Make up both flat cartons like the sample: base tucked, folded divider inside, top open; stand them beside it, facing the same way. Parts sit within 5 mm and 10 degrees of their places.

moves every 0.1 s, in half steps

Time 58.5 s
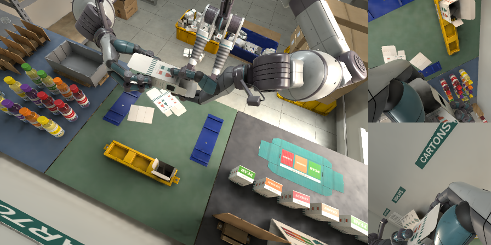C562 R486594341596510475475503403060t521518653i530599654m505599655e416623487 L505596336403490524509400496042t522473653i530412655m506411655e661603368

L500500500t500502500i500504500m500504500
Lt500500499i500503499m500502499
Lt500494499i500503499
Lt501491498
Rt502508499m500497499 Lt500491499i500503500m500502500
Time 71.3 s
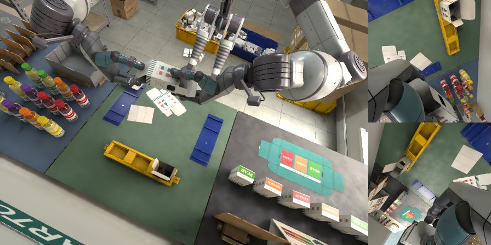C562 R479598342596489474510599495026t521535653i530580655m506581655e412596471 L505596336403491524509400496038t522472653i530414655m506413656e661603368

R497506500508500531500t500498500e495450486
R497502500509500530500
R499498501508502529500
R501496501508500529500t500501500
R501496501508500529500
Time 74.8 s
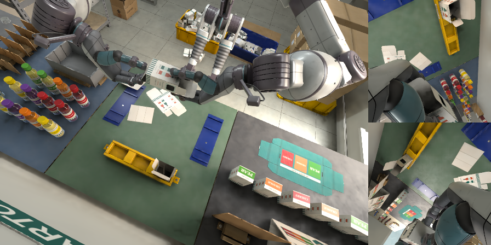C562 R480597343596486475513599495018t521539653i530577654m506577654e412596471 L505596336403490524509400496038t522472653i530414655m506413654e661603368

R510498499505500517500
R507500499
R504504499
R504506499
R504508499500500503500
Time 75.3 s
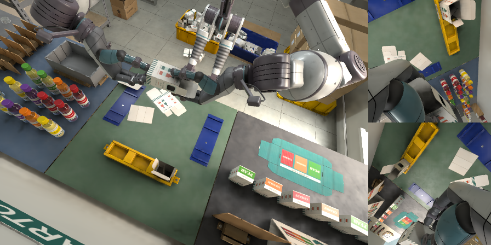C562 R482598342597496474504600497019t521538653i530577655m506577654e412593469 L505596336403490524509400496038t522472653i530414655m506413654e661603368

R500512500503500509500t500501500
R496518501504500513500
R496522501502500511500t500503499e497486497
R500522500
R501516499
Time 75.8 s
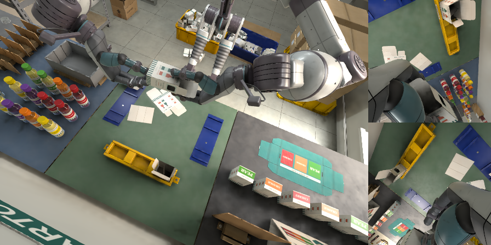C562 R481601342597503474497600499018t522538653i530577655m506577654e411591469 L505596336403491524509400496038t522472653i530414655m506413654e661603368

Rt499500500i500502500m500502500 Lt502492498m499502500
Rt499498500i500503500m500503500
R503500500t499497500m500503500
Rt500497500
R499500501t500497500
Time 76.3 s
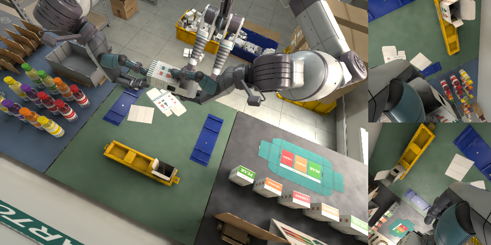C562 R481603342597503474496600499022t521537653i530580655m506580654e411592469 L505596336403491524509400496038t523472653i530414655m505413655e661603368

R487500504
R474500508t500497501
R460498510t500500501 Lt500492499
R456498511
R470498509t500501500
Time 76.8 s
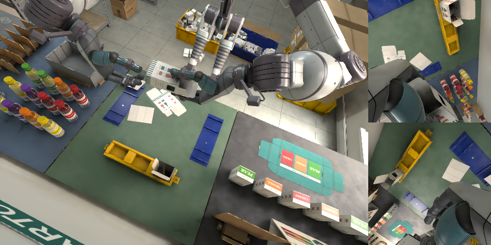C562 R474603344596503474496600499025t521535654i530580655m506580654e410591472 L505596336403490524509400496038t523472653i530414655m505413655e661603368

hold
R500500500
hold
R496500501i500501500m500501500 L499502499499502499500t499493499i500504499
R470500509497496503500t500496500i500505500m500505500 L490512487485512492500t499494499
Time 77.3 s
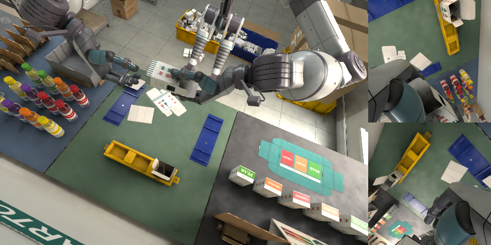C562 R473603345597503474496600499024t521535653i530580655m506580654e410591473 L505596336403491524509400496038t523472653i530414655m505413655e661603368

R444500517491492508500t500492500i500508500m500508500 L482524475468524486500
R441500519480482516500t500489500i500510500m500511500e491484514 L473534465455534479500
R457502521471472525500t500489500i500511500m500511500 L467540462450538476500t500495499i500503500
R473500520465466530500t500489500i500511500m500511500 L467538462447540476500e423458468
R480500519464464531500t500488500i500512500m500511500 L470540462446540474500
